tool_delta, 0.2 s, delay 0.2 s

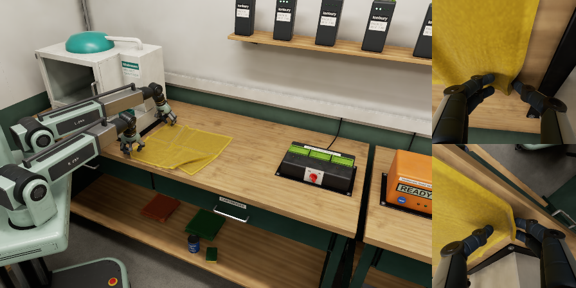R -414 894 1341, -11 91 40, -98 -2 -22, 33, tips 0 -26 146, 12 24 146, -12 24 146. L -269 894 1637, 20 95 26, -88 6 47, 31, tips 0 25 145, 12 -23 147, -12 -23 146. Camera 1821, 0 54 84, 100 0 0

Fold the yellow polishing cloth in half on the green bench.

R493500486499499496511t500495499i500506500m500506500 L496499486497502500513t500506500i500493500m500493500
